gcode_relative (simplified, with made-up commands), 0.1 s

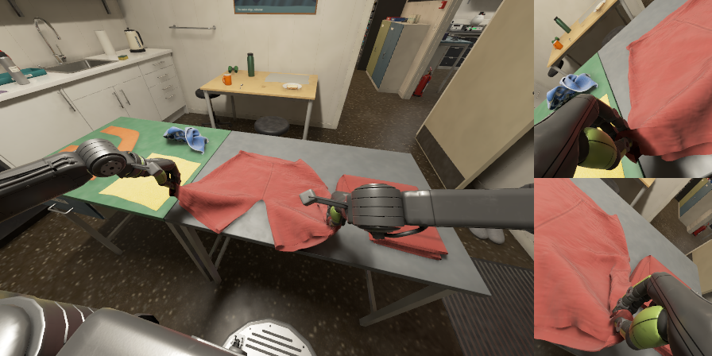R 403 -80 911, -3 0 -100, 100 1 -3, 0, tips 15 45 121, 23 58 126, 5 60 125, -13 53 122, -28 54 109. L 411 428 906, 1 0 -100, -100 0 -1, 0, tips 16 -47 121, 22 -60 126, 3 -55 125, -12 -51 122, -27 -53 109. Base. Head 15 44. Camera 101 23 1333, 70 19 -69, 26 -97 0

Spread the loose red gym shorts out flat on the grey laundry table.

T1 G91 G1 X-5.9 Y-4.4 Z-3.5 A0.1 B0.6 C0.0 S0.0
T2 G91 G1 X-5.1 Y0.8 Z-2.7 A0.0 B0.3 C-0.2 S0.0
